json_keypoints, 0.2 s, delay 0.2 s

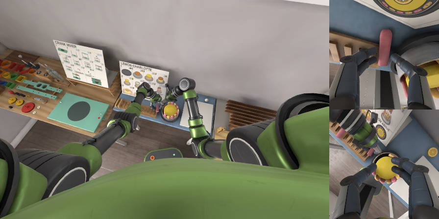R 500 -90 209, 31 15 -94, 44 -90 0, 32, tips 0 -25 145, 12 24 146, -12 24 147. L 526 -4 34, -28 -4 -96, -14 -99 8, 31, tips 0 24 146, 12 -24 147, -12 -23 147. Base. Camera 94 -9 933, 41 -6 -91, -14 -99 0
{"right": {"points": [462.9, -108.2, 321.7, 488.5, -67.2, 208.8, 511.3, -113.8, 209.0], "thumb": [0.0, -25.1, 145.4], "index": [11.5, 23.8, 146.5], "middle": [-11.5, 23.8, 146.9]}, "left": {"points": [560.1, 1.1, 148.6, 522.6, -28.7, 35.7, 529.5, 21.4, 31.6], "thumb": [0.0, 24.4, 145.8], "index": [11.5, -23.7, 146.8], "middle": [-11.5, -23.4, 146.9]}, "base": [0.0, 0.0, 0.000]}

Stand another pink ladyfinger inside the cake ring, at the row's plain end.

{"right": {"points": [462.7, -108.2, 321.8, 488.4, -67.4, 208.9, 511.0, -113.5, 209.1], "thumb": [0.0, -24.7, 144.9], "index": [11.5, 23.4, 146.4], "middle": [-11.5, 23.7, 147.0]}, "left": {"points": [558.2, 0.3, 145.1, 521.4, -29.8, 32.0, 528.6, 21.0, 27.8], "thumb": [0.0, 24.5, 145.7], "index": [11.5, -23.1, 146.8], "middle": [-11.5, -23.5, 146.8]}, "base": [0.0, -0.1, 0.000]}
